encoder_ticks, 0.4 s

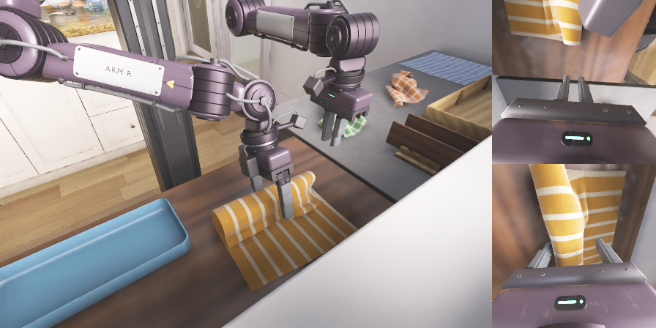R joints 24 12 -59 76 -24 -67 -6, 479 1 34, 34 -3 -94, 94 -6 34, 85. L joints 2 -2 -2 95 -17 -97 -75, 458 183 103, 0 1 -100, -100 6 0, 16. Torso joints 889. Base. Camera 751 -249 439, -63 44 -64, 59 81 -3
2323,2186,1377,2914,1777,1282,1984,85,2066,2028,2025,3131,1859,944,1199,16,889,0,0,2048

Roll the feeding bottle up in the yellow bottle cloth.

2334,2167,1440,2915,1728,1255,1969,85,2066,2028,2026,3131,1859,944,1198,16,889,0,0,2048
